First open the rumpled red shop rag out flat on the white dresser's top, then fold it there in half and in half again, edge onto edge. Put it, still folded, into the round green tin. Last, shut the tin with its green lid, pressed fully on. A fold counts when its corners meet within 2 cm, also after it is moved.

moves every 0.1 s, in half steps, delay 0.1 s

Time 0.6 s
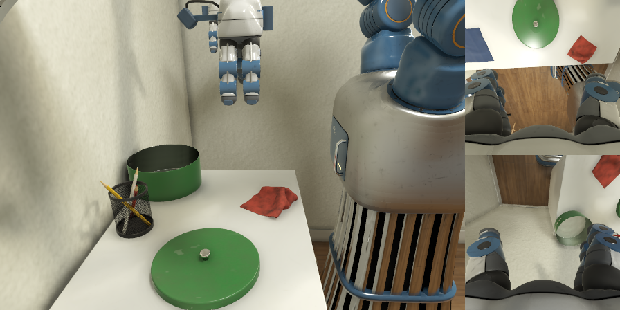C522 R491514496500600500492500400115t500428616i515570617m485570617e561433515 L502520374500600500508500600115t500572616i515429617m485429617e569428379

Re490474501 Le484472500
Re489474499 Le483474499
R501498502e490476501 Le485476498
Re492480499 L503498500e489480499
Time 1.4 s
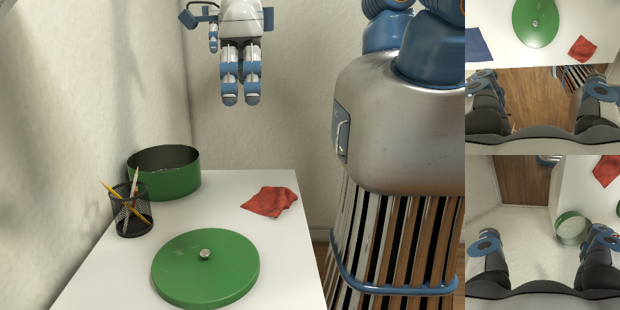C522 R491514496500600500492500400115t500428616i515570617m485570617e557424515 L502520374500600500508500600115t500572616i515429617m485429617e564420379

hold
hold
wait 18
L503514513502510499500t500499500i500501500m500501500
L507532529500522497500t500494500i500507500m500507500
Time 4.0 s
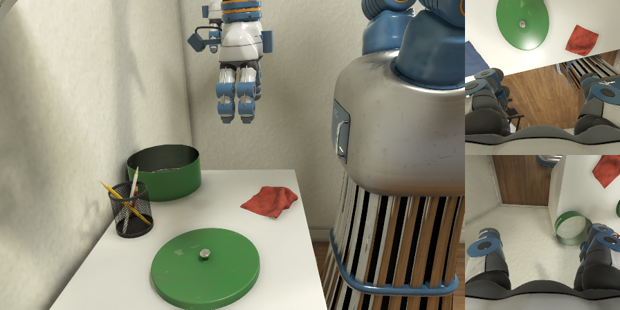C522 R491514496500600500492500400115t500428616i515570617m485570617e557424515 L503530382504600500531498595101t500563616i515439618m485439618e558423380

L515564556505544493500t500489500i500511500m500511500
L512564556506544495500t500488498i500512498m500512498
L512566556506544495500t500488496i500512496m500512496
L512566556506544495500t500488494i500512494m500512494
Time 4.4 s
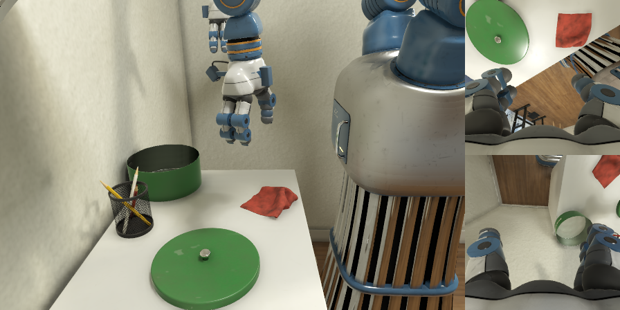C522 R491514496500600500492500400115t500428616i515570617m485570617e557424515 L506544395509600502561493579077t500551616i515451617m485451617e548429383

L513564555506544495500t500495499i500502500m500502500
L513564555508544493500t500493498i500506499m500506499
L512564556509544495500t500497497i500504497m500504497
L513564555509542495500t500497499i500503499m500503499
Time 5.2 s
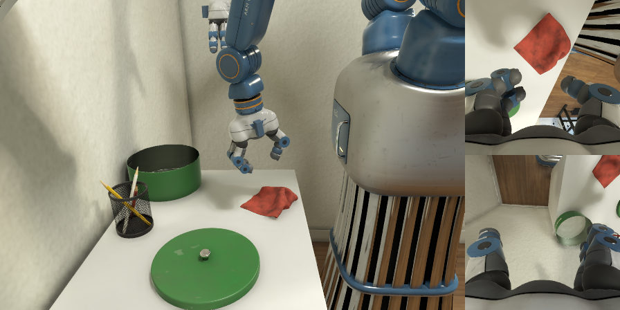C522 R491514496500600500492500400115t500428616i515570617m485570617e557424515 L512572418519598503595481525048t500535610i515465612m485465612e528450393

L505514512503510500500t500499499i500500499m500500499
Lt500502500i500499499m500499499
L500500500500500500500
hold
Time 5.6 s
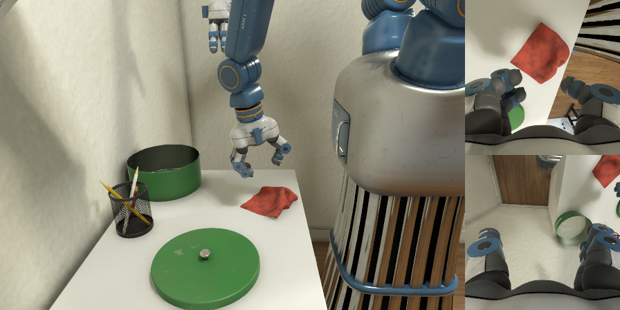C522 R491514496500600500492500400115t500428616i515570617m485570617e557424515 L512576422520598504597479516048t500536609i515465610m485465610e525454394

L500502500t500501500
L503524500
L503550500e481542503
L504566502
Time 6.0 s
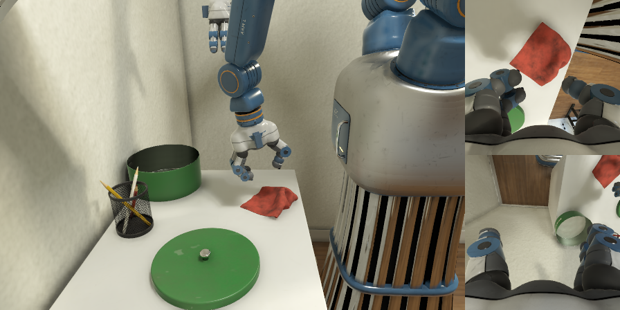C522 R491514496500600500492500400115t500428616i515570617m485570617e557424515 L513580422520598503597479516050t500537609i515464610m485464610e525456395

L504568502
L504558499
L503546500
L503536500
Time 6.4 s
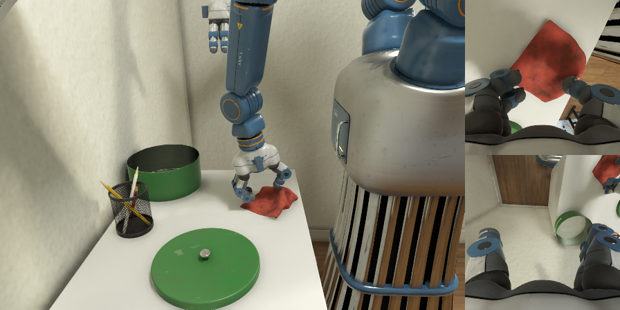C522 R491514496500600500492500400115t500428616i515570617m485570617e557424515 L513594422521598503596479516050t500537609i515464610m485464610e520468397

L502528499
L500514500
hold
L503502500
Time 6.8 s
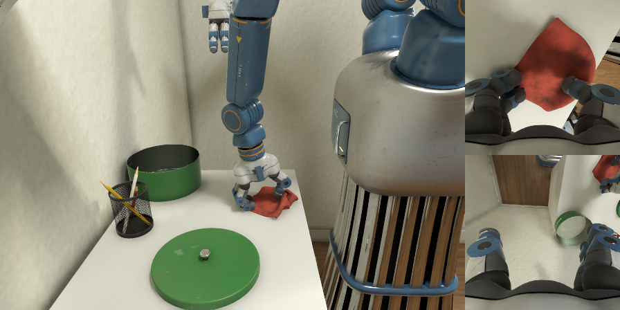C522 R491514496500600500492500400115t500428616i515570617m485570617e557424515 L513599422520598503597480516050t500537609i515465610m485465610e519473399

hold
L506502500
L524502509500506500500
L544502514502510499500m500499501
L555502521500512497500i500499501
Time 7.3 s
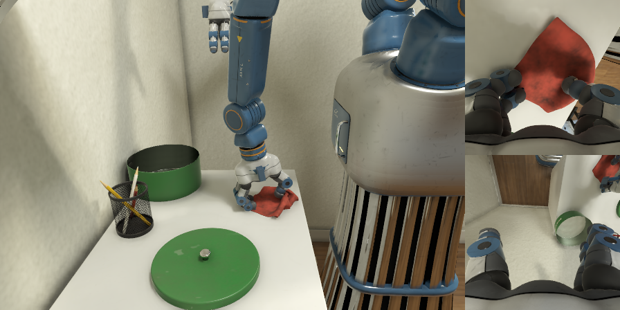C522 R491514496500600500492500400115t500428616i515570617m485570617e557424515 L515599422519598503597480514050t500537609i515465610m485465610e519472401

L559502522499514498500
L561504521499514498500
L561504521500514497500
L561504521500514497500
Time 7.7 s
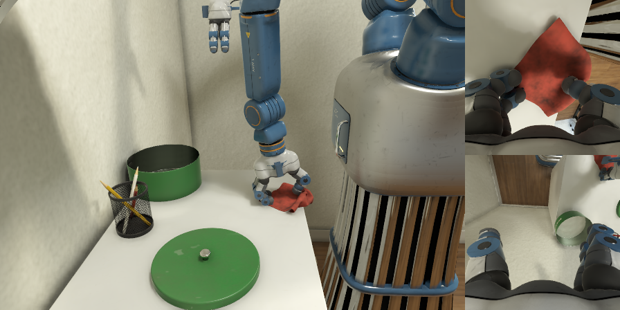C522 R491514496500600500492500400115t500428616i515570617m485570617e557424515 L527599427519598501598481505050t500537609i515465610m485465610e519470413

L561504521500514497500
L555506521500512497500i501499501
L546506516500510497500m501499501
L529504509500506497500
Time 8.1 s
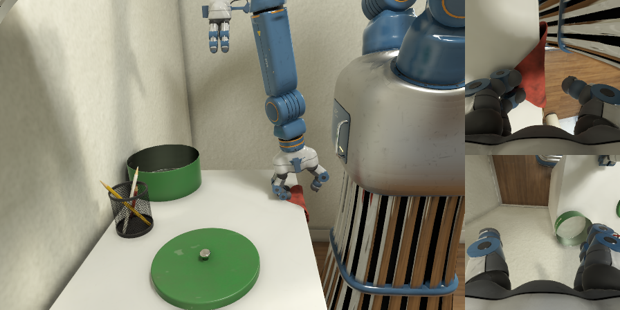C522 R491514496500600500492500400115t500428616i515570617m485570617e557424515 L539599431519598499598481495050t500537609i515465610m484465610e522469430

hold
L506506500
hold
Lm500498501
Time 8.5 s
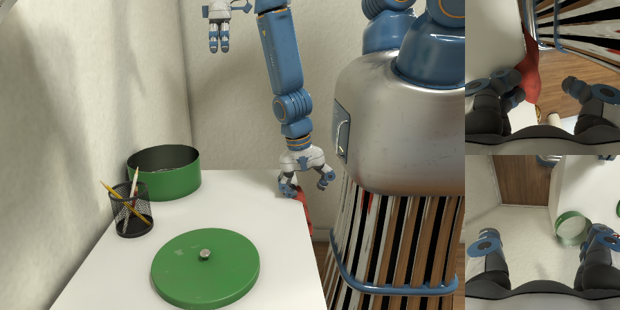C522 R491514496500600500492500400115t500428616i515570617m485570617e557424515 L542599432519598498598481492050t500537609i515465610m485465610e523469435

hold
hold
L490506501
L466504503
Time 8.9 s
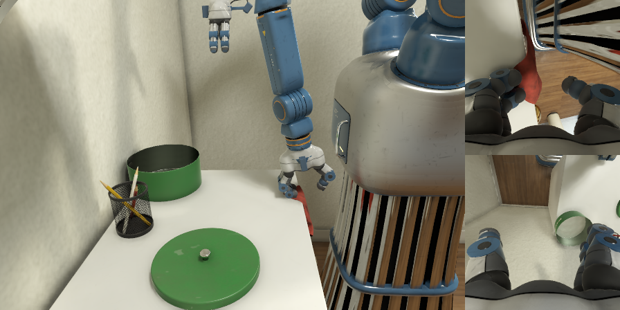C522 R491514496500600500492500400115t500428616i515570617m485570617e557424515 L542599432519598498598481492050t500537609i515465610m485465610e523469435

L443504505i500497501
L433506503m500497502
L429504504e484520421
L429504504i500496502e488522428
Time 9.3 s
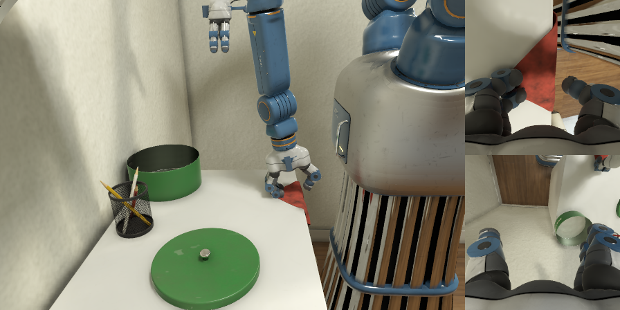C522 R491514496500600500492500400115t500428616i515570617m485570617e557424515 L531599433520598498598480492048t500537609i515466609m485466609e520469423

L429504504i500496502m500496502e491526441
L432504504i500496502m500495502
L432506504
L430506505i500496502m500495502
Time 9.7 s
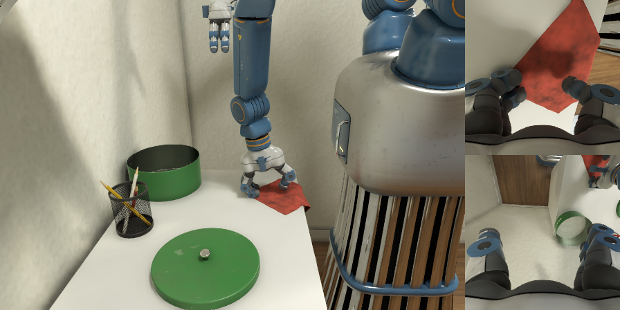C522 R491514496500600500492500400115t500428616i515570617m485570617e557424515 L516599434520598498598480492049t500537609i515465610m485466610e518474411

L437506504
L447506504i500495502m500494502
L466506501
L486506499
